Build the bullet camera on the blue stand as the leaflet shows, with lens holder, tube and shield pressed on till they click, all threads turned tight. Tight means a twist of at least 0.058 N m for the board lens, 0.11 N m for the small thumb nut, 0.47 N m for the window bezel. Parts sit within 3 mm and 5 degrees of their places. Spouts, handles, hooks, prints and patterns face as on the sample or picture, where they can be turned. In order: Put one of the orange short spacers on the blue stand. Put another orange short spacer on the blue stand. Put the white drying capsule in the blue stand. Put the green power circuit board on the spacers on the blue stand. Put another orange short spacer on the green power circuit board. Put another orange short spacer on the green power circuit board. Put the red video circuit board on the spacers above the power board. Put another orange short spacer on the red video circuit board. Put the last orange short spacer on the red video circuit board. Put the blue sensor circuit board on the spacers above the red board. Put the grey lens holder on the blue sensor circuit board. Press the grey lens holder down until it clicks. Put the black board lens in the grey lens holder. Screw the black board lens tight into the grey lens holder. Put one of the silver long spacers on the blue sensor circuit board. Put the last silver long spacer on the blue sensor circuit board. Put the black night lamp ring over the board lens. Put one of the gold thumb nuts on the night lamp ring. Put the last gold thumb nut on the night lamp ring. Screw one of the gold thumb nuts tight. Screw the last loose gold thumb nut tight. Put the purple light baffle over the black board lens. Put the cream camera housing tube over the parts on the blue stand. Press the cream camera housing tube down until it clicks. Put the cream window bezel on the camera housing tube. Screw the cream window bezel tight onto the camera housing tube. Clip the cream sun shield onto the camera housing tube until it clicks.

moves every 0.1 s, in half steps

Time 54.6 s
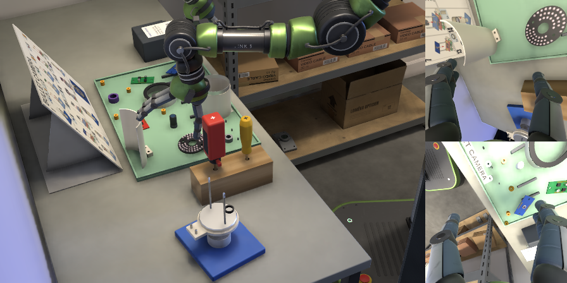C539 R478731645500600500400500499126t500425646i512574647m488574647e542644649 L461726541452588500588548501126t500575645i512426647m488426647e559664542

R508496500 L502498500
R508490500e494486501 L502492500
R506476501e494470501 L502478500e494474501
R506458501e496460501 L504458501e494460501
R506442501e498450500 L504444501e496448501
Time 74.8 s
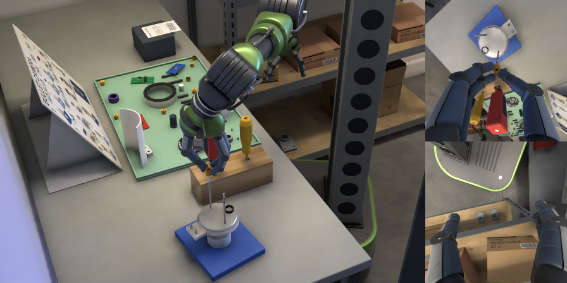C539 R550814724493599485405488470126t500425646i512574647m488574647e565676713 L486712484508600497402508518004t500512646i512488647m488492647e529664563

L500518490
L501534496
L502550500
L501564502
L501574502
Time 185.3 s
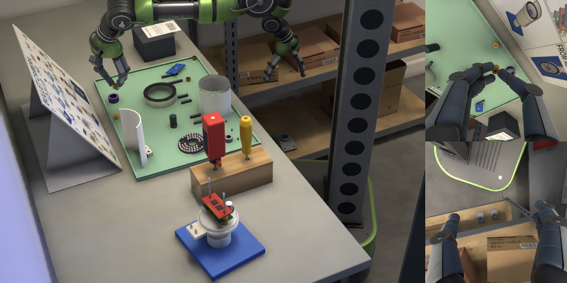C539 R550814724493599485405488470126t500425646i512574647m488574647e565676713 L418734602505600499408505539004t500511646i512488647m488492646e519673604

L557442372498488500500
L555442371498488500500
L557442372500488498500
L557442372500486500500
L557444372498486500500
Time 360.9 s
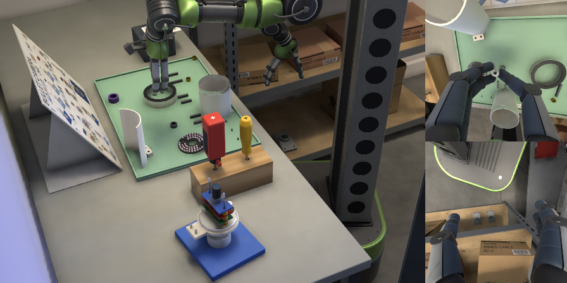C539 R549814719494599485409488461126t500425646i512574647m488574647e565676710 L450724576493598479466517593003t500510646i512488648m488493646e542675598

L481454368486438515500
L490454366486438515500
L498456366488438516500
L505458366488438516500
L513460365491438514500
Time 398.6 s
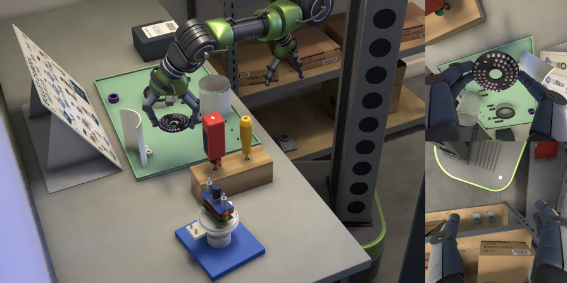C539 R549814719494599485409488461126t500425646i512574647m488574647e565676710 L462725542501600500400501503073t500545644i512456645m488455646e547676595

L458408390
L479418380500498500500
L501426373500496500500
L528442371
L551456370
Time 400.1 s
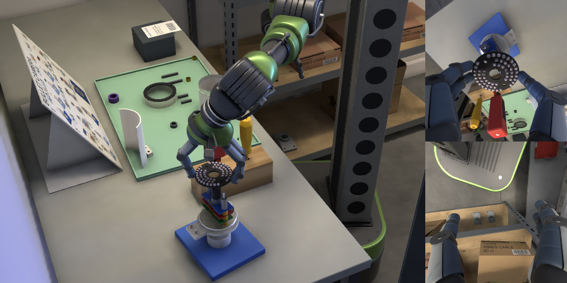C539 R549814719494599485409488461126t500425646i512574647m488574647e565676710 L489713479501600500401501512073t500545644i512456645m488455646e538663557

hold
hold
hold
hold
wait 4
L501496504
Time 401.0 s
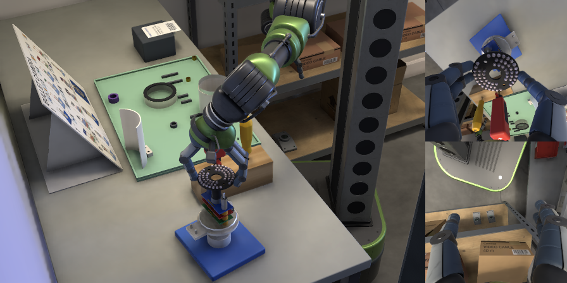C539 R549814719494599485409488461126t500425646i512574647m488574647e565676710 L490713478501600500401501513073t500545644i512456645m488455646e538663556

hold
hold
hold
L503498503
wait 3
L501500494504500501500
L501504488506498499500
L502506482
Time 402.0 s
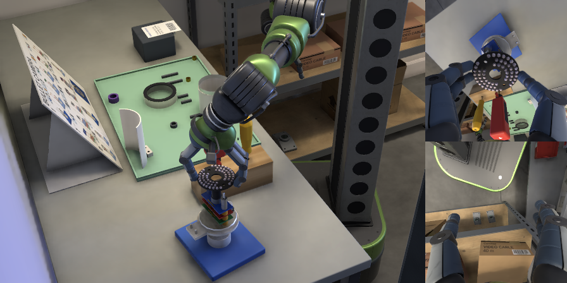C539 R549814719494599485409488461126t500425646i512574647m488574647e565676710 L490713478501600501401501512073t500545644i512456645m488455646e538662555

L502508484504498499500
L502508490
L501506496
L502506500
L501506502
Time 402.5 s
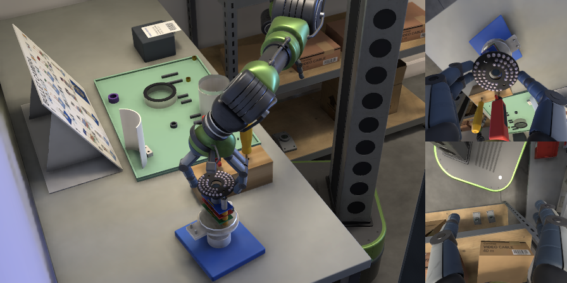C539 R549814719494599485409488461126t500425646i512574647m488574647e565676710 L490715475502600503401502512073t500545644i512456645m488455646e537660552

hold
L501502502
hold
hold
hold
L503502503
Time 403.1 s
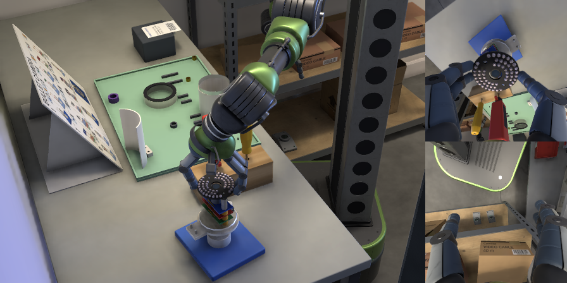C539 R549814719494599485409488461126t500425646i512574647m488574647e565676710 L489716475502600503401502512073t500545644i512456645m488455646e537660552

L503508503
L503512503
L501514502t500495500i500505499m500504499
Lt500498500i500502500m500501500
Lt500501501i500499501m500499500
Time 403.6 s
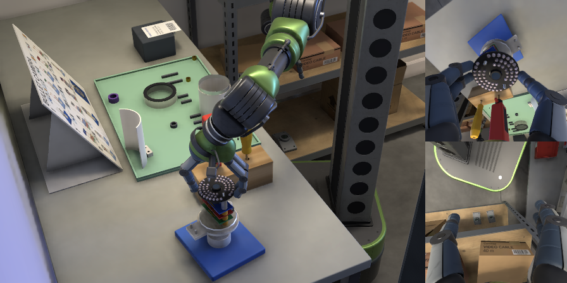C539 R549814719494599485409488461126t500425646i512574647m488574647e565676710 L490719476502600503401502512073t500545644i512455645m488455646e537660552

Lt500502502i500498502m500498501
Lt500503501i500497501m500497500
Lt500504501i500496501m500496500
Lt500504500i500496500
hold
Li500499500
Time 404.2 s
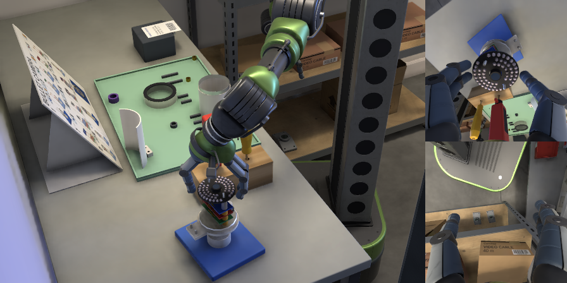C539 R549814719494599485409488461126t500425646i512574647m488574647e565676710 L489719475502600503401502512085t500551645i512450646m488450646e537660552

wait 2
L503474503
L499452506500502500500
L477438521500506500500
L450440546500510500500t500495500i500505500m500505500
L428454571500516500500t500487492i500513492m500513492
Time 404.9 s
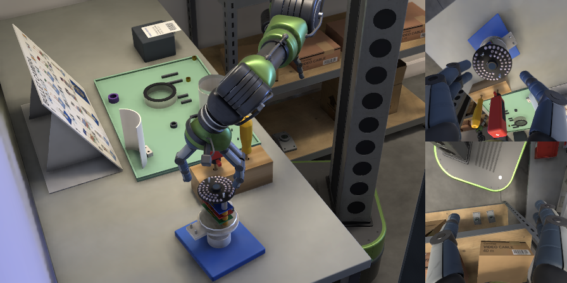C539 R549814719494599485409488461126t500425646i512574647m488574647e565676710 L486711478502600503401502514083t500551645i512450646m488450646e536660553

L415468593500520500500t500487491i500513491m500513491
L411480607500522500500t500486486i500514486m500514486
L413488615500524502500t500488490i500511490m500511490
L423496620500526502500t500489493i500511493m500510493
L432502626500528502500t500490498i500510498m500509498
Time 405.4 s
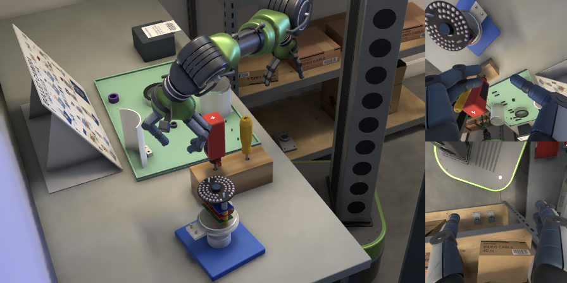C539 R549814719494599485409489461126t500425646i512574647m488574647e565676710 L469707498502600502404502529041t500530630i512471631m488471631e531664564

L439508629500530500500t500494499i500506499m500506499
L446512633502532500500t500495500i500505500m500505500
L454516637502532500500t500499500i500501500m500501500
L461520639501532502500t500497498i500502499m500502499
L469524641500532502500t500498500i500502500m500503500
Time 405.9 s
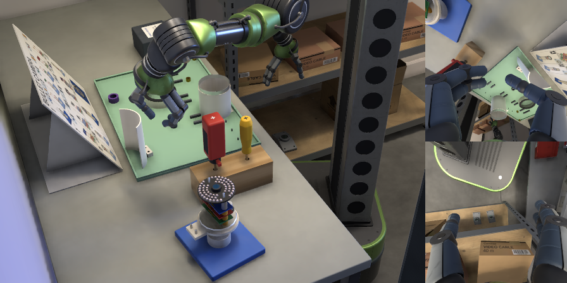C539 R549814719494599485409489461126t500425646i512574647m488574647e565676710 L458710525503600502413502549028t500523629i512478630m488478630e531669576

L477526641500532502500t500498499m500501499
L486528640500532502500t500497499i500502499m500502499
L490532639501532502500t500501500i500500501m500500501
L496534641502532500500t500499500i500501500m500501500
L500536640502530500500t500498500i500502500m500502500
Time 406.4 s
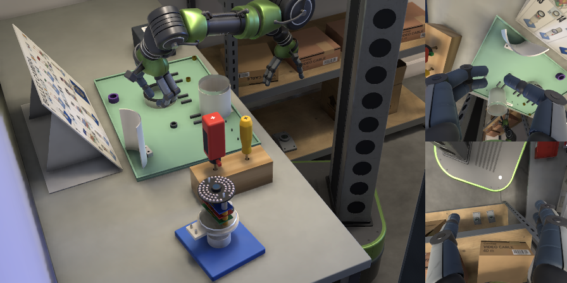C539 R549814719494599485409488461126t500425646i512574647m488574647e565676710 L454716553502600501426501567024t500521629i512480631m488480630e536673589

L506536639500530502500t500497499
L511538638500528502500t500501501i500500501m500500501
L515540639500528502500i500499500
L517542638502528500500
L521542636502526500500
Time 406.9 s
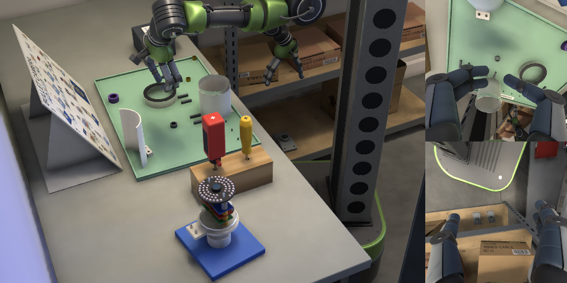C539 R549814719494599485409488461126t500425646i512574647m488574647e565676710 L455724581502600499441501581023t500520629i512481631m488480631e545676598

L524542635502526500500
L526544635501524502500
L528544634501522502500
L530546634501520502500
L531548632501520502500
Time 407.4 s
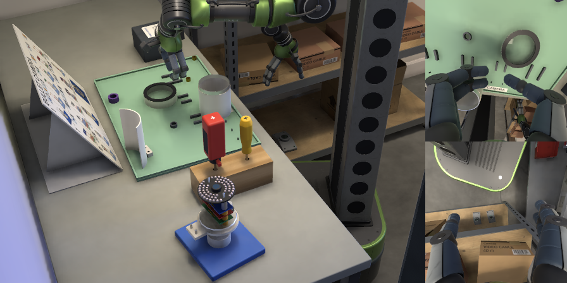C539 R549814719494599485409488461126t500425646i512574647m488574647e565676710 L460733609501600499456501590023t500521629i512480630m488480631e553677602

L531552631502518500500
L530554628502518500500
L529562620502514500500
L526566607501512502500
L519566578501508502500
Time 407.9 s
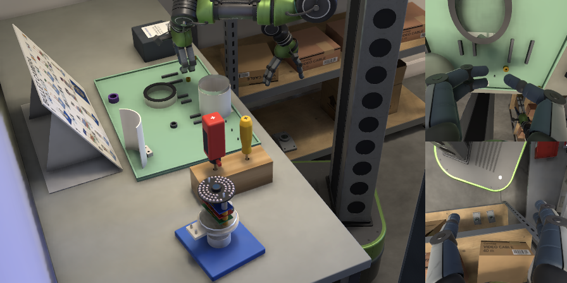C539 R549814719494599485409488461126t500425646i512574647m488574647e565676710 L465745634501600499466501594023t500521629i512480630m488480631e555677603

L511556550502506500500
L505538524
hold
hold
hold
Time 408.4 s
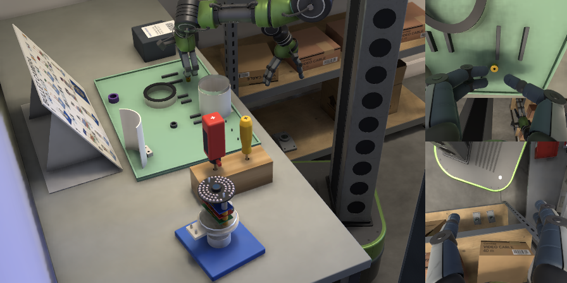C539 R549814719494599485409488461126t500425646i512574647m488574647e565676710 L467753640501600500469500595023t500521629i512480630m488480631e553677603

hold
hold
hold
L502500499
L503502497
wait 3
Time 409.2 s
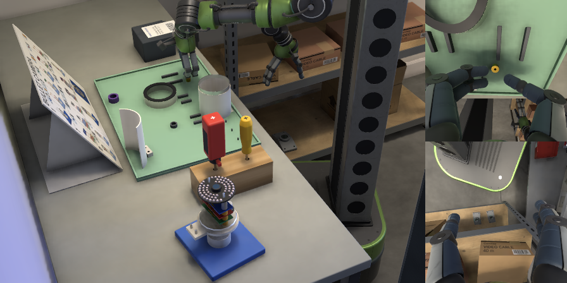C539 R549814719494599485409488461126t500425646i512574647m488574647e565676710 L467753640501600500469500595023t500521629i512480630m488480631e553677603

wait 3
L502512500
L502524500
L502532500
L502530500
L502526500
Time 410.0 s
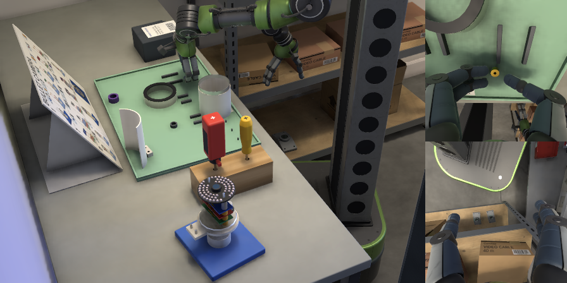C539 R549814719494599485409488461126t500425646i512574647m488574647e565676710 L467758640501600500469500595023t500521629i512480630m488480631e552677603

L502522500
hold
hold
hold
hold
Lt500495500i500505500m500505499
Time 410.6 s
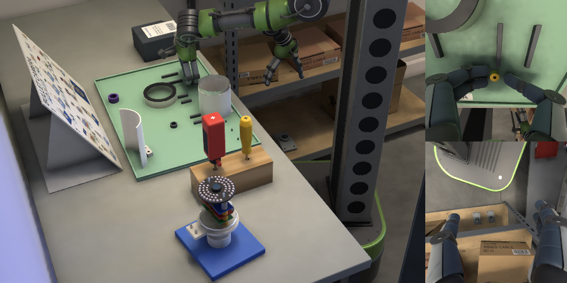C539 R549814719494599485409488461126t500425646i512574647m488574647e565676710 L467760640501600500469500595023t500521629i512480630m488480631e551676604

hold
Lt500495500m500505500
Lt500495500i500505500m500505500
Lt500495500i500505500m500505500
Lt500495500i500505500m500505500
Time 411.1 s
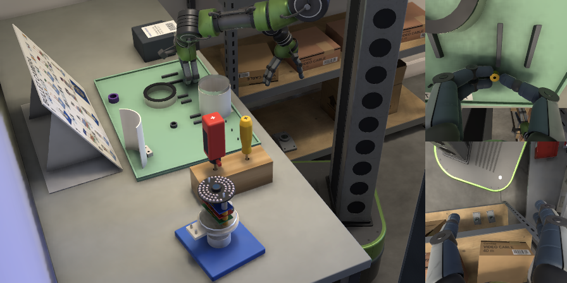C539 R549814719494599485409488461126t500425646i512574647m488574647e565676710 L467760640501600500469500595008t500513629i512488631m488488631e551676604

Lt500495500i500505500m500505500
Lt500499500i500501500m500501500
Lt500499499i500501499m500501499
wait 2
Lm500500499
hold
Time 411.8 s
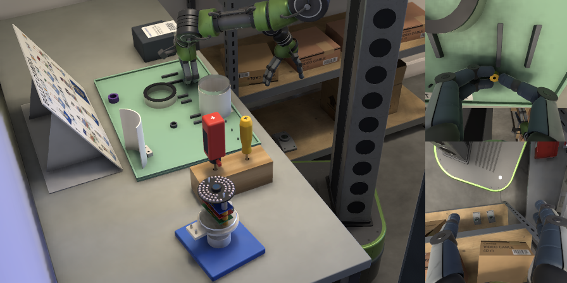C539 R549814719494599485409488461126t500425646i512574647m488574647e565676710 L467760640501600500469500595006t500512629i512489631m488489630e551676604

hold
L500492500
L500482498
L501470496500496502500
L502462490500492500500
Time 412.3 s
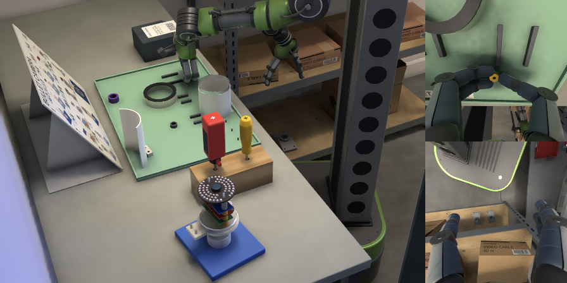C539 R549814719494599485409488461126t500425646i512574647m488574647e565676710 L467758640501600500468500595006t500512629i512489630m488489630e552677603

L501448467500482500500
L502434441500474500500
L500426412500468500500
L499422391500464500500
L496424378500464500500
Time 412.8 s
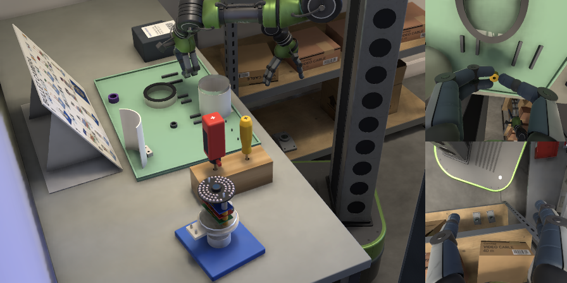C539 R549814719494599485409488461126t500425646i512574647m488574647e565676710 L466746628500600501453500588006t500512629i512489630m488489630e559677602

L493424371498464500500
L489426370498464500500
L489428370498464500500
L487430370498462500500
L487430370498462500500
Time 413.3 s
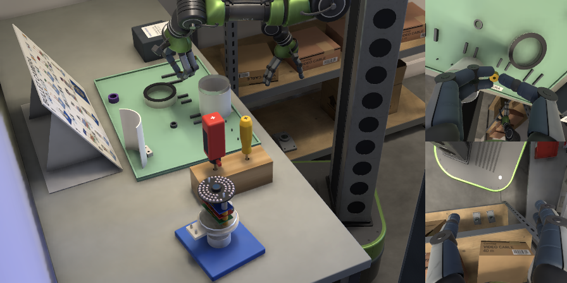C539 R549814719494599485409488461126t500425646i512574647m488574647e565676710 L464731602500600501432500573006t500512629i512489630m488489630e561677603

L488428368498462500500
L488428368498460500500
L490430366498460500500
L492432369498458500500
L492432367498458500500
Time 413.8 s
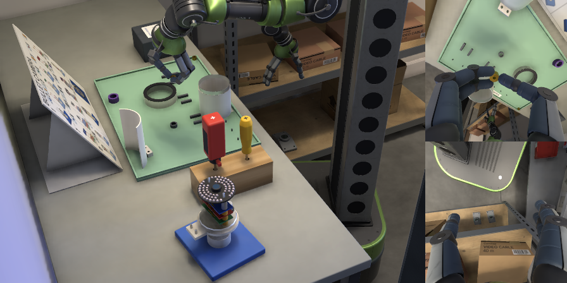C539 R549814719494599485409488461126t500425646i512574647m488574647e565676710 L461717575500600501414500551006t500512629i512489630m488489630e554677601

L494432367498456500500
L499436364498456500500
L505440364500454500500
L510444363500454500500
L516448362498452500500
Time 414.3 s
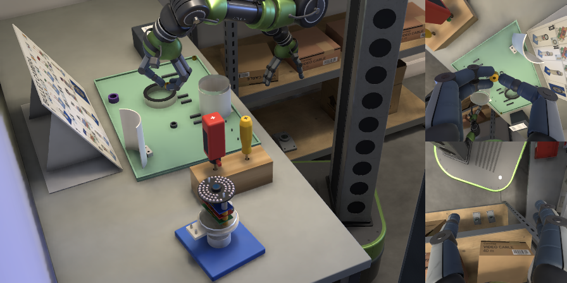C539 R549814719494599485409488461126t500425646i512574647m488574647e565676710 L461705548500600501403500522006t500512629i512489630m488489630e544675593

L520454361498452500500
L528460361498452500500
L535470360498450500500
L543478360498450500500
L551492362498450500500
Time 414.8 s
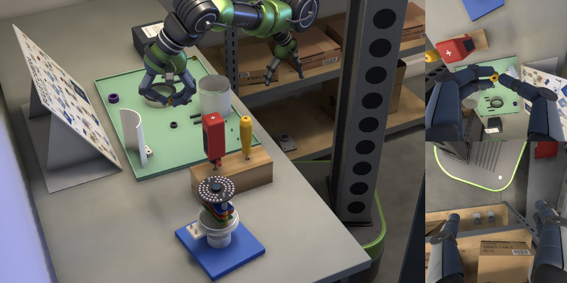C539 R549814719494599485409488461126t500425646i512574647m488574647e565676710 L466697519500600501401500488006t500512629i512489630m488489630e537672581

L558506366498452500500
L563522371498454500500
L568538378498456500500
L565556390498458500500
L560572409498460500500
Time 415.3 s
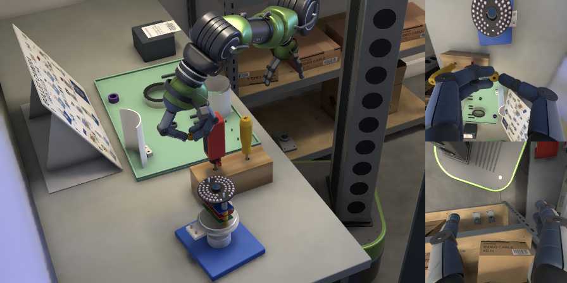C539 R549814719494599485409488461126t500425646i512574647m488574647e565676710 L478703493500600501410501457006t500512629i512489630m488489630e537669571

L546574437498468500500
L529566464498476501500
L516542485
L507522497
L504506501498498500500
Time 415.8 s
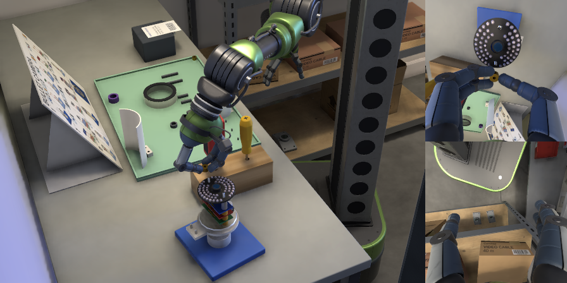C539 R549814719494599485409488461126t500425646i512574647m488574647e565676710 L484714484500600500418500443006t500512629i512489630m488489630e539669569

hold
hold
hold
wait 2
L501496506
hold
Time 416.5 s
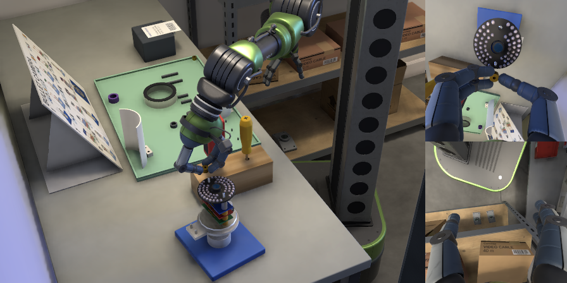C539 R549814719494599485409488461126t500425646i512574647m488574647e565676710 L483715484500600500418500443006t500512629i512489630m488489630e539669570

hold
hold
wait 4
L508500492498500501500
L514504485496500501500
L515508481494500501500
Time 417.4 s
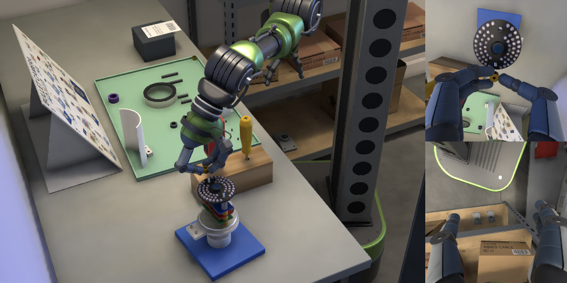C539 R549814719494599485409488461126t500425646i512574647m488574647e565676710 L484715483500600499418499443006t500512629i512489630m488489630e539669569

L511510486
L508510492
L505510497
L504512501
L501510502m500500501
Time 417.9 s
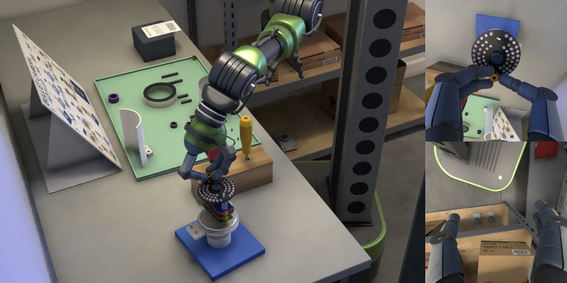C539 R549814719494599485409488461126t500425646i512574647m488574647e565676710 L485717481500600497418498443006t500512629i512489630m488489630e539669569

L501508502m500500501
L501502502t500501500i500499500m500499500
Lt500503500i500498500m500498499
Lt500504500i500496500m500496499
Lt500505500i500495500m500495500
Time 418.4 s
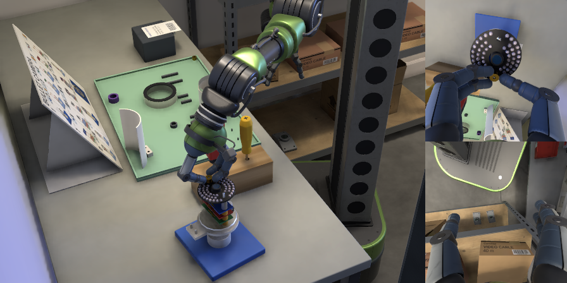C539 R549814719494599485409488461126t500425646i512574647m488574647e565676710 L485719481500600497418498443010t500514629i512487631m488487630e539669569

Lm500497500
hold
Lm500499500
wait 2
L503474505500502500500
L502448509500506500500
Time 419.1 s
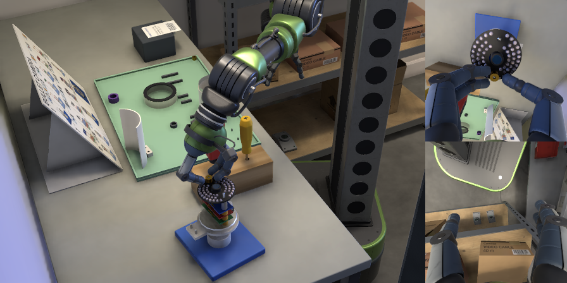C539 R549814719494599485409488461126t500425646i512574647m488574647e565676710 L485718481500600497418498443018t500518630i512483631m488483630e539669569

L503416523500518500500
L502400546500532500500t500503500i500497500m500497500
L502400572500542500500
L500410595500548500500t500502500
L499426611502550500500
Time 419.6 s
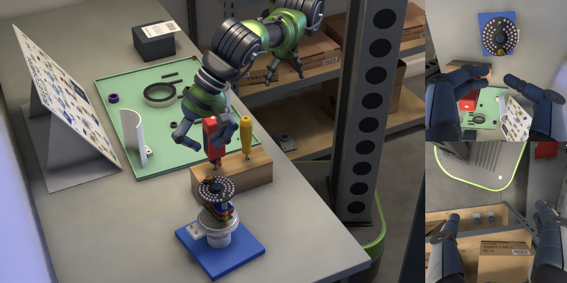C539 R549814719494599485409488461126t500425646i512574647m488574647e565676710 L485700490499600497408498461023t500521630i512481631m488481630e540670572

L498438621502550500500
L497452629502550499500
L495464634502552499500
L494476638502552499500
L493484642502552500500
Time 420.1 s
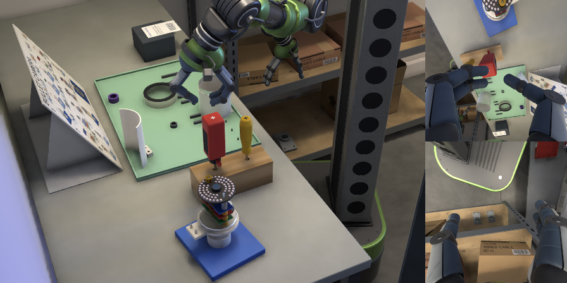C539 R549814719494599485409488461126t500425646i512574647m488574647e565676710 L484691515499600497400499495023t500521630i512480631m488480630e544674583

L493494644502550500500
L493502646502550499500
L493510646502550499500
L491516646502552499500
L491524646502550500500
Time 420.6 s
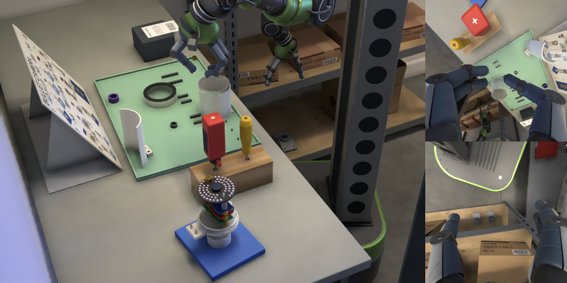C539 R549814719494599485409488461126t500425646i512574647m488574647e565676710 L482691544499600498405500530023t500521630i512480631m488480630e551676596

L489530645502550500500
L489536643502550500500
L488540641502550499500
L488544639502550499500
L489550637502550499500
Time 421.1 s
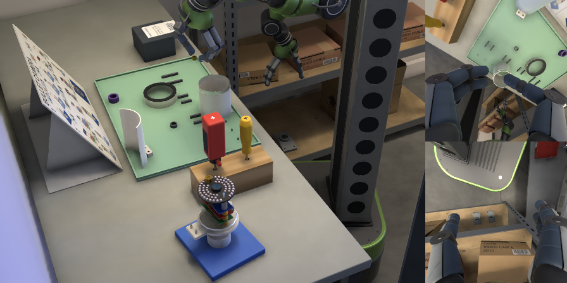C539 R549814719494599485409488461126t500425646i512574647m488574647e565676710 L479698573499600498421500561023t500521630i512480631m488480630e561676605

L489554635502550500500
L487556635502548500500
L487560633502548500500
L487564633502548500500
L488568631502550500500
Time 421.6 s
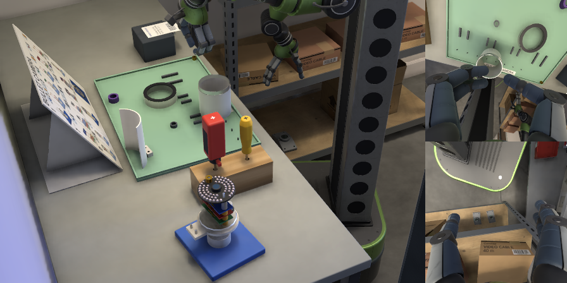C539 R549814719494599485409488461126t500425646i512574647m488574647e565676710 L476710600499600499446501584023t500521630i512480631m488480630e567676605

L488570629502550500500
L486570628502550499500
L487572626502548499500
L487574626502550500500
L487576624502550500500
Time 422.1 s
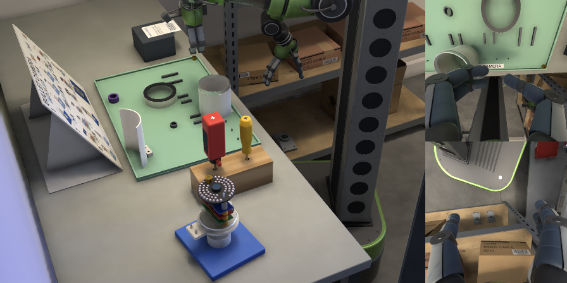C539 R549814719494599485409488461126t500425646i512574647m488574647e565676710 L474724626500600499478501598023t500521630i512480631m488480630e563676602

L487576624502550500500
L490578623502550500500
L488578622502550500500
L491578619502550500500
L490576615502548500500
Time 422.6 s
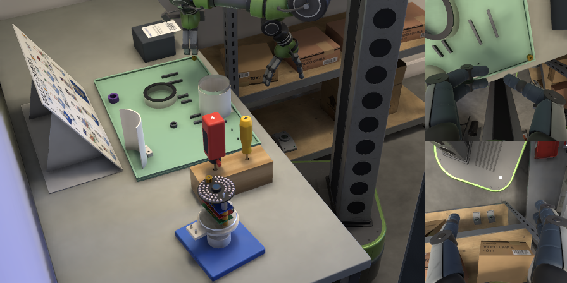C539 R549814719494599485409488461126t500425646i512574647m488574647e565676710 L471740650500600499514501599023t500521630i512480631m488480630e550676605

L491572607502546500500
L494560589502540500500
L497548567502530500500
L501528539502518500500
hold
